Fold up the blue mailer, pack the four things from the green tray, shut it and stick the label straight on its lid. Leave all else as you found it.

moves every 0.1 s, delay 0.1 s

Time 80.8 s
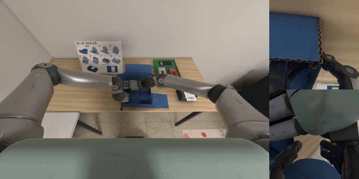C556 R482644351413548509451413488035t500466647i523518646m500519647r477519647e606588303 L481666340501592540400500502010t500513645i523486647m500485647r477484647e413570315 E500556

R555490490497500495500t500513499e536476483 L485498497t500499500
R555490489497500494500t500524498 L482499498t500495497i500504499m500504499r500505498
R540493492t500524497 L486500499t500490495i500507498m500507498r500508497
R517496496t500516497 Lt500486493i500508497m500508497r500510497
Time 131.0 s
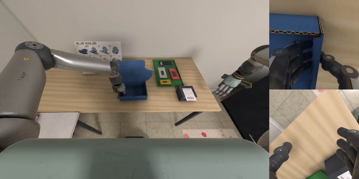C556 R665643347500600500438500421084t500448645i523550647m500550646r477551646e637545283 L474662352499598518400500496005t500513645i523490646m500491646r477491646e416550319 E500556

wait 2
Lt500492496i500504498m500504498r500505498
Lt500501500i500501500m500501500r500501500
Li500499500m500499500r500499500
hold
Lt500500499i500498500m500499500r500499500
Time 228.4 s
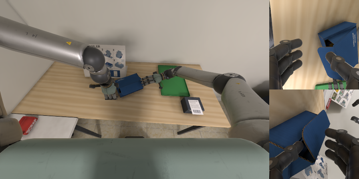C556 R522646364406528479482411459040t500470645i523528646m500528646r477528646e604577309 L470623328500597524499476597044t500531645i523470646m500470646r477470647e405518308 E500556

R486499492
R491498495
hold
R500499499
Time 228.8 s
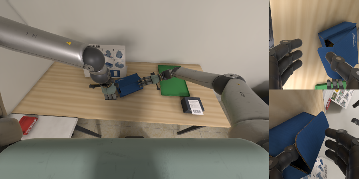C556 R517646362406528479482411459040t500470645i523528646m500528646r477528646e605578309 L470623328500597524499476597044t500531645i523470646m500470646r477470647e405518308 E500556

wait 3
Rt500503500i500497500m500497500r500498500
Rt500504500i500496500m500495500r500496500
Ri500496500
Rt500504500i500496500m500495500r500496500
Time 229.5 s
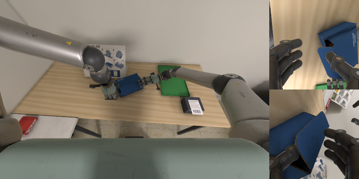C556 R517646362406528479482411459035t500473644i523526646m500525646r477526646e605578309 L470623328500597524499476597044t500531645i523470646m500470646r477470647e405518308 E500556

Rt500504500i500496500m500495500r500496500
Rt500504500i500496500
Rt500504500i500496500m500495500r500496500
Rt500504500i500496500m500495500r500496500
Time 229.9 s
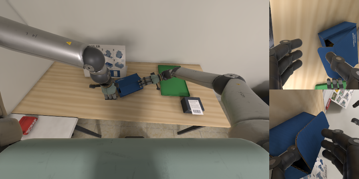C556 R517646362406528479482411459026t500477644i523521646m500520646r477522646e605578309 L470623328500597524499476597044t500531645i523470646m500470646r477470647e405518308 E500556

Rt500499500i500496500
Ri500496500m500495500r500496500
Ri500496500m500495500
Ri500496500r500496500
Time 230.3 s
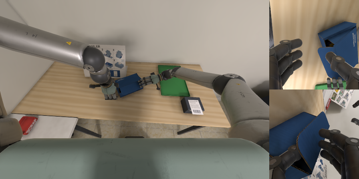C556 R517646362406528479482411459020t500477645i523517646m500515646r477518646e605578309 L470623328500597524499476597044t500531645i523470646m500470646r477470647e405518308 E500556

Ri500496500m500495500r500496500
Ri500496500m500495500
Ri500496500m500495500r500496500
Ri500496500m500495500r500496500
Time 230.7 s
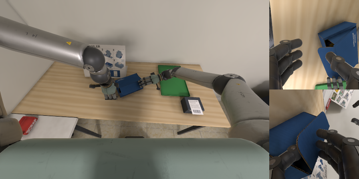C556 R517646362406528479482411459015t500476645i523512646m500509647r477514646e605578309 L470623328500597524499476597044t500531645i523470646m500470646r477470647e405518308 E500556

Ri500496500m500495500
Ri500496500r500496500
Ri500496500m500498500r500496500
Ri500496500
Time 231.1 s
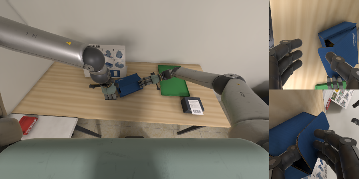C556 R517646362406528479482411459011t500476645i523509646m500505647r477510646e605578309 L470623328500597524499476597044t500531645i523470646m500470646r477470647e405518308 E500556

Rr500499500
Rt500503499i500500499m500498499
Rt500507498i500499498m500496498r500497498
Ri500499499r500498499
Rt500505499r500497499
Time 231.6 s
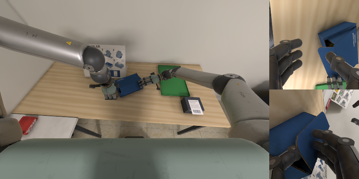C556 R517646362406528479482411459009t500477644i523505646m500503646r477509646e605578309 L470623328500597524499476597044t500531645i523470646m500470646r477470647e405518308 E500556

Rt500504499i500499500m500498499r500496498
Rt500505499i500498500m500497499r500494498
Rt500506498i500498499
Rt500507497i500497499m500495498r500493497
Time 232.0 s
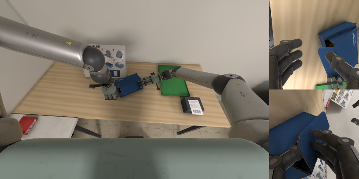C556 R517646362406528479482411459003t500480644i523504645m500501645r477508646e605578309 L470623328500597524499476597044t500531645i523470646m500470646r477470647e405518308 E500556

Rt500508497r500493497
Rt500509497i500497499m500494497r500492497
Rt500510497i500497499m500493497r500491497
Rt500514495i500496498m500490496r500489496
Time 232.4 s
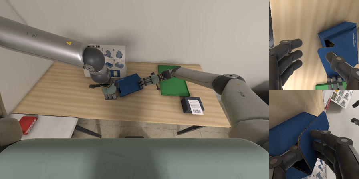C556 R517646362406528479483411458002t500482643i523501644m500501645r477508646e605578309 L470623328500597524499476597044t500531645i523470646m500470646r477470647e405518308 E500556

Rt500515494i500496498m500489495r500488495
Rt500515494i500496499m500488495r500487495
Ri500497499m500487494
hold
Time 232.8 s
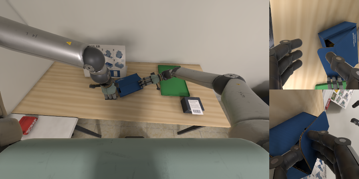C556 R518646362406528479483411458000t500483643i523497642m500501646r477507646e605578309 L470623328500597524499476597044t500531645i523470646m500470646r477470647e405518308 E500556

Ri500498499m500486493
hold
R499500498
R500500495499502499500
R501499489499503499500
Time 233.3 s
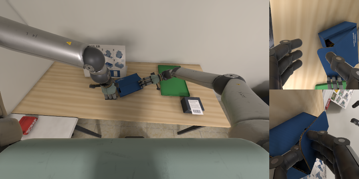C556 R518646362406528479483411458000t500483643i523496642m500501646r477506646e605578309 L470623328500597524499476597044t500531645i523470646m500470646r477470647e405518308 E500556

R503497482500505500500
R504496477500507500500e528499480
R505495471500508500500t500516493i500496498r500492496
R506495467500509500500
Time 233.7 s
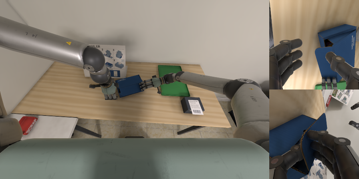C556 R519645354405528487479411460000t500483643i523497643m500500645r477503645e614578302 L470623328500597524499476597044t500531645i523470646m500470646r477470647e405518308 E500556

R507495463500510500500t500516494i500494498r500494498
R506494461500511500500
R505492462500511500500
R505491465500511501500t500517493i500493496m500487494r500495498
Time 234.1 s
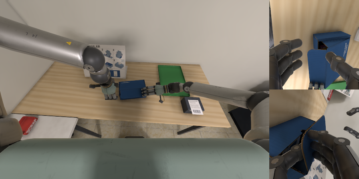C556 R521643339404529502473411464000t500483644i523498644m500500645r477502645e629578286 L470623328500597524499476597044t500531645i523470646m500470646r477470647e405518308 E500556

R504492467500510501500
R503492471500508500500i500491495
R502492477500507500500
R502493483500506500500
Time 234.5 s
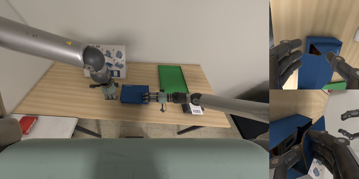C556 R523640326405528516468411469000t500483644i523498644m500499646r477501645e638576272 L470623328500597524499476597044t500531645i523470646m500470646r477470647e405518308 E500556

R501493490500504500500
R500493495
hold
hold
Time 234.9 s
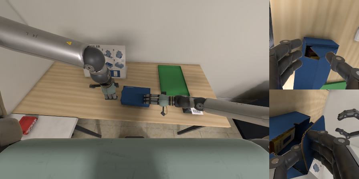C556 R524637323406528521467410470000t500483644i523497644m500499646r477501645e641574267 L470623328500597524499476597044t500531645i523470646m500470646r477470647e405518308 E500556

R500499499500500500500t500515494i500493496m500489494r500497499
Rt500506498i500497499m500495498r500499500
R499500499t500499500i500501500m500501500r500500499
R499500499r500501500
Ri500501500m500501500
Rt500500499i500501500m500501500r500501500 L499500499
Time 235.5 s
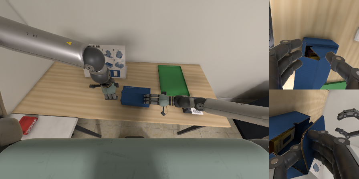C556 R524637323406528521467410470002t500481644i523499644m500501646r477503645e641574267 L470623328500597524499476597044t500531645i523470646m500470646r477470647e405518308 E500556

Rt500498500i500503500m500502500r500503500
Rt500494500i500509501m500508500r500509500
Rt500488500i500517502m500516500r500516501
Rt500487500i500521502m500520500r500518501
Rt500487501i500521502m500521501r500518501
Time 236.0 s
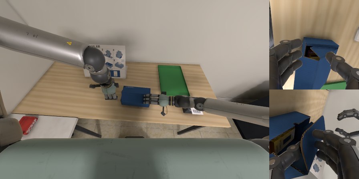C556 R524637323406528521467410471014t500476644i523506645m500507646r477510645e641574267 L470623328500597524499476597044t500531645i523470646m500470646r477470647e405518308 E500556

Rt500488501i500518501m500518501r500515501
Rt500487500i500516500m500515500r500514500
Ri500511500m500511500r500510500
Rt500495500i500507500
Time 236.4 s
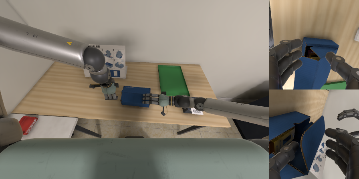C556 R524637323406528521467410471050t500462645i523529647m500530647r477530647e641574267 L470623328500597524499476597044t500531645i523470646m500470646r477470647e405518308 E500556

Rm500503500
Rt500501500
Rt500502500
Rt500503500
Rt500503500
R500499499t500504500
R511498497
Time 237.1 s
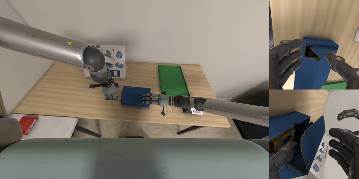C556 R524637323406528521467410471059t500459645i523536647m500536647r477535647e641574267 L470623328500597524499476597044t500531645i523470646m500470646r477470647e405518308 E500556

R524497494
R531497492
R532497493t500501500
R533498505498500497500 L507499499502500500500
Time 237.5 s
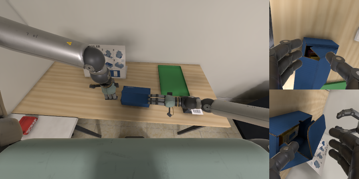C556 R535636321406528521467410470057t500461645i523536647m500536647r477535647e644569261 L470623328500597524499476597044t500531645i523470646m500470646r477470647e405518308 E500556

R532500519497500493500 L515500499504501500500
R530501533495501489500 L520501498505502500500
R528502543493501486500e496493520 L521501498505502500500
R519504548493501484500 L520500498505502500500
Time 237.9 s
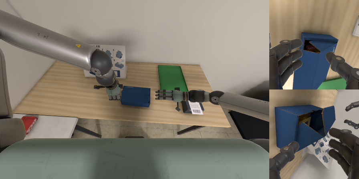C556 R549637331411540520456413476056t500462645i523536647m500536647r477535647e646564259 L477623328500595530500470595044t500531645i523470646m500470646r477470647e411518312 E500556

R509508551493501484500 L520499498505502499500
R497512552493501484500 L520500498505502499500e526497507
R489513551493501484500 L519500498505502500500
R485515550493501484500 L520500498505502500500
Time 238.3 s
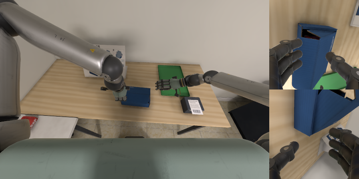C556 R552641351421559516439422485056t500462645i523536647m500536647r477535647e639565276 L485623328502593536503464593044t500531645i523470646m500470646r477470647e423517315 E500556

R483516547494502484500e457499559 L520500497505502500500
R478517538494502484500e454496552 L520500497505502499500
R473518527494501485500e452497546 L520499497505502499500e528495501
R470518513495501487500 L520499497505502500500e534488497
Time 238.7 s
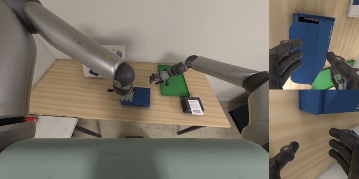C556 R544650372438578509421438495056t500462645i523536647m500536647r477535647e622565299 L495623327503590543505457590044t500531645i523470646m500470646r477470647e436517317 E500556

R470517503496501488500 L520499497505502500500e534490496
R471516498496501490500 L520500497505502500500e528498498
R470515496496501491500 L520500498505502499500e524502499
R475513494498501493500 L513500499503501499500
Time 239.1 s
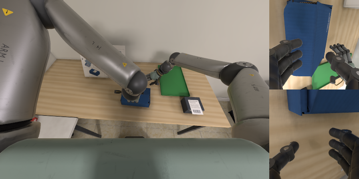C556 R531658374452587503413452500056t500462645i523536647m500536647r477535647e605565312 L504623326504587550508450586044t500531645i523470646m500470646r477470647e451513316 E500556

R481511492499501495500 L504499499502501500500
R487509490
R491505489 L499499498
R495503492500500500500
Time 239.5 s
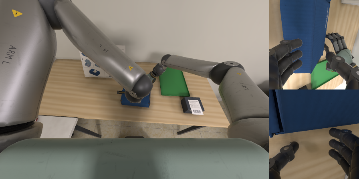C556 R525663372457590502410457502056t500462645i523536647m500536647r477535647e597567315 L507623326505586552509448585044t500531645i523470646m500470646r477470647e456513315 E500556

hold
hold
hold
R499499498 L499509499
R499499497 L499517499
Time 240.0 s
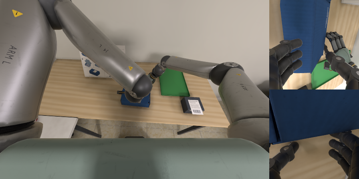C556 R523664370457590502410457502056t500462645i523536647m500536647r477535647e597568315 L507624326505586552509448585044t500531645i523470646m500470646r477470647e456513315 E500556

L499517500
L499515500
L499513501
L499512502
